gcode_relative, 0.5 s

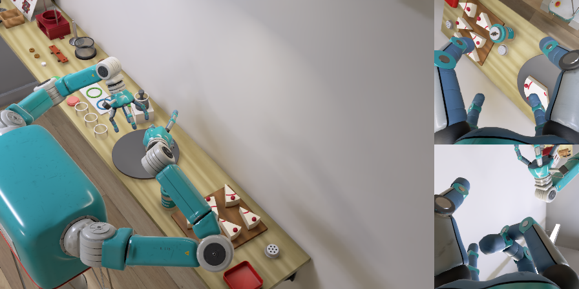R 378 -75 527, 53 77 -34, -39 58 71, 31, tips 0 -63 123, -14 0 92, 0 -19 73, -74 0 123. L 431 166 330, 2 -55 -83, -95 25 -18, 102, tips 0 58 123, 57 0 123, 0 -57 123, -57 0 123. Camera -253 -1000 1626, 48 50 -72, 76 -64 6

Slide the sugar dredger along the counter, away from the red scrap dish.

T1 G91 G1 X49.2 Y30.3 Z-94.4 A-12.4 B-12.0 C0.6 S32.2
T2 G91 G1 X11.9 Y-26.1 Z-43.1 A16.8 B-2.6 C-10.4 S102.5
